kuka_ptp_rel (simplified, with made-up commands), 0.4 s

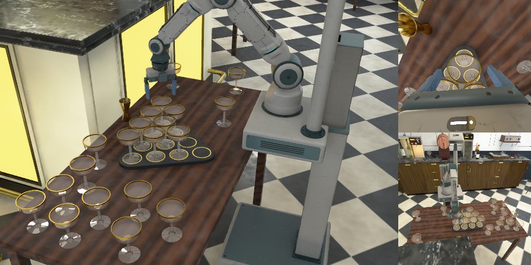R joints -14 36 -13 103 12 42 45, 571 38 161, 1 0 -100, -76 -64 -1, 105. Torso joints 595. Base. Camera -89 1542 1015, 26 -80 -54, -95 -31 1

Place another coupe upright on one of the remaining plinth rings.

PTP_REL {A1 9.76, A2 1.25, A3 1.63, A4 -4.69, A5 -1.64, A6 3.37, A7 -13.97}
